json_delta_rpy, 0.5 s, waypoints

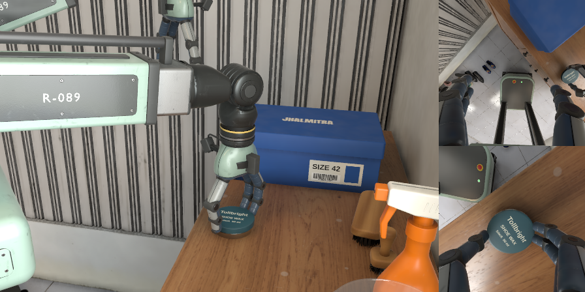R 504 -187 29, 1 4 -100, 97 26 2, 70, tips 0 -46 145, 12 42 146, -12 41 146. L 549 99 252, 0 0 -100, 0 -100 0, 126, tips 0 75 145, 12 -74 147, -12 -74 147. Camera 85 -792 471, 50 78 -38, 84 -54 1

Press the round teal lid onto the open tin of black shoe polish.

{"right": {"position": {"x": -0.4, "y": -0.2, "z": -11.2}, "rotation": {"roll": -0.1, "pitch": 0.6, "yaw": 0.0}, "grip": 0.44, "thumb": {"thumb_x": 0.0, "thumb_y": 28.9, "thumb_z": -4.2}, "index": {"index_x": 0.0, "index_y": -24.0, "index_z": -3.3}, "middle": {"middle_x": 0.0, "middle_y": -21.1, "middle_z": -3.3}}, "left": {"position": {"x": 0.3, "y": -0.1, "z": -0.1}}}
